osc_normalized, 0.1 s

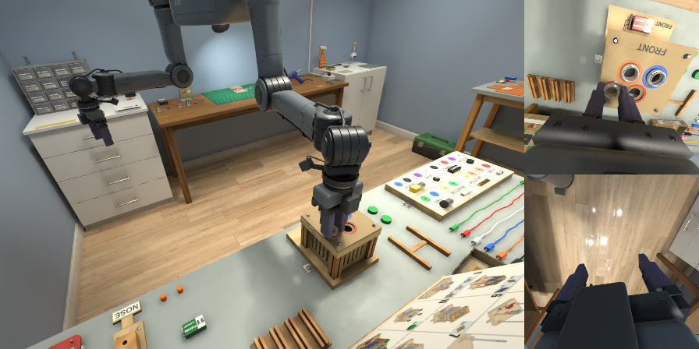R 392 -314 173, 0 0 -100, 0 -100 0, 94. L 258 613 143, 0 0 -100, -94 35 0, 27. Base. Camera 663 776 565, -62 -57 -54, -65 76 -5

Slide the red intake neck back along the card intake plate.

[0.000, 0.000, 0.000, 0.000, 0.000, 0.000, -1.00, -0.003, 0.001, 0.012, 0.000, 0.000, 0.000, 0.51, 0.000, 0.000, 0.000]
